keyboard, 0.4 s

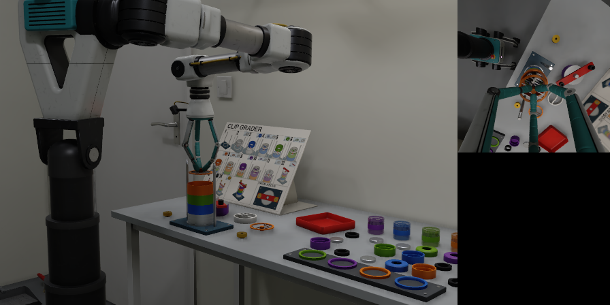R -86 301 1763, 0 100 0, 73 1 68, 8, tips 0 -10 199, 8 5 199, -11 6 199. Base. Camera 1283, 0 14 99, 100 1 0

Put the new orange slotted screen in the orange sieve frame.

> f13 x8
